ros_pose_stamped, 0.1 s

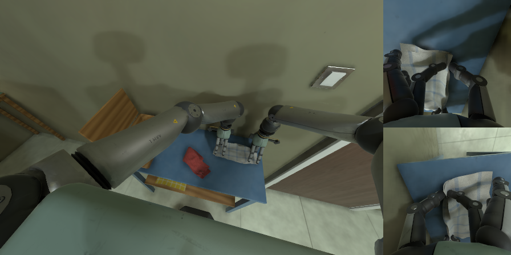R 597 -261 24, 0 0 -100, -100 1 0, 3, tips 0 -13 143, 23 90 139, 0 7 144, -23 90 138. L 603 -64 23, -1 0 -100, 100 0 -1, 3, tips 0 13 144, 23 -90 139, 0 -8 145, -23 -90 139. Base. Camera 130 15 728, 60 14 -79, 23 -97 0
right_pose: {position: {x: 0.5972, y: -0.2613, z: 0.0239}, orientation: {x: -0.703, y: 0.711, z: -0.001, w: 0.002}}
right_gripper: {position: 0.0027}
right_thumb: {thumb_x: 0.0000, thumb_y: -0.0133, thumb_z: 0.1433}
right_index: {index_x: 0.0230, index_y: 0.0901, index_z: 0.1388}
right_middle: {middle_x: 0.0000, middle_y: 0.0071, middle_z: 0.1445}
right_ring: {ring_x: -0.0230, ring_y: 0.0903, ring_z: 0.1384}
left_pose: {position: {x: 0.6028, y: -0.0636, z: 0.0228}, orientation: {x: -0.705, y: -0.709, z: 0.003, w: 0.001}}
left_gripper: {position: 0.0034}
left_thumb: {thumb_x: 0.0000, thumb_y: 0.0127, thumb_z: 0.1438}
left_index: {index_x: 0.0230, index_y: -0.0895, index_z: 0.1386}
left_middle: {middle_x: 0.0000, middle_y: -0.0084, middle_z: 0.1448}
left_ring: {ring_x: -0.0230, ring_y: -0.0904, ring_z: 0.1391}
base: {forward: 0.0000, left: 0.0000, turn_left: 0.000}

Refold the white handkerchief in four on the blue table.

right_pose: {position: {x: 0.5991, y: -0.2609, z: 0.0237}, orientation: {x: -0.703, y: 0.711, z: -0.001, w: 0.002}}
right_gripper: {position: 0.0357}
right_thumb: {thumb_x: 0.0000, thumb_y: -0.0268, thumb_z: 0.1448}
right_index: {index_x: 0.0230, index_y: 0.1021, index_z: 0.1298}
right_middle: {middle_x: 0.0000, middle_y: 0.0271, middle_z: 0.1465}
right_ring: {ring_x: -0.0230, ring_y: 0.1013, ring_z: 0.1303}
left_pose: {position: {x: 0.6040, y: -0.0639, z: 0.0230}, orientation: {x: -0.706, y: -0.709, z: 0.002, w: 0.000}}
left_gripper: {position: 0.0374}
left_thumb: {thumb_x: 0.0000, thumb_y: 0.0287, thumb_z: 0.1448}
left_index: {index_x: 0.0230, index_y: -0.0988, index_z: 0.1316}
left_middle: {middle_x: 0.0000, middle_y: -0.0274, middle_z: 0.1468}
left_ring: {ring_x: -0.0230, ring_y: -0.0994, ring_z: 0.1321}
base: {forward: -0.0001, left: 0.0002, turn_left: 0.000}
